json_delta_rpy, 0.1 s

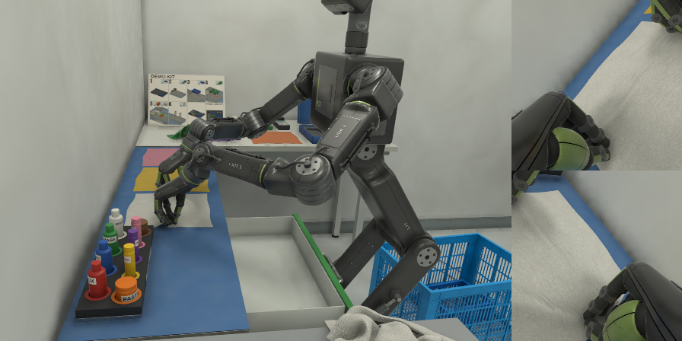R 555 -68 813, 0 0 -100, 94 34 0, 1, tips 15 36 122, 21 44 123, 4 60 123, -13 53 122, -28 55 109. L 556 135 816, 2 0 -100, -94 33 -2, 0, tips 14 -37 126, 21 -48 125, 4 -46 125, -13 -47 121, -28 -49 109. Base. Camera 526 1208 1321, -17 -93 -32, -98 17 5

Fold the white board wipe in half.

{"right": {"grip": 0.05, "thumb": {"thumb_x": 0.8, "thumb_y": -0.9, "thumb_z": 0.0}, "ring": {"ring_x": 0.0, "ring_y": -1.0, "ring_z": 0.6}}, "left": {"thumb": {"thumb_x": 1.0, "thumb_y": -9.4, "thumb_z": -3.0}, "index": {"index_x": 0.1, "index_y": 5.1, "index_z": -1.7}, "middle": {"middle_x": 0.0, "middle_y": 1.9, "middle_z": -1.0}}}
